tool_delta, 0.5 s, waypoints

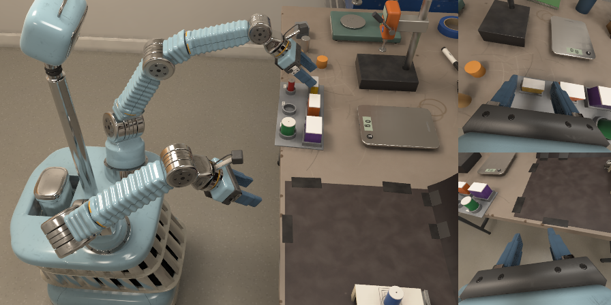R 54 953 768, 71 67 23, 31 0 -95, 52. L 256 975 1245, 74 67 -10, -13 0 -99, 68. Camera 1052, 0 73 68, 100 0 0

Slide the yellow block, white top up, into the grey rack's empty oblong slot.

R500500500500500500501 L516499420500500500500
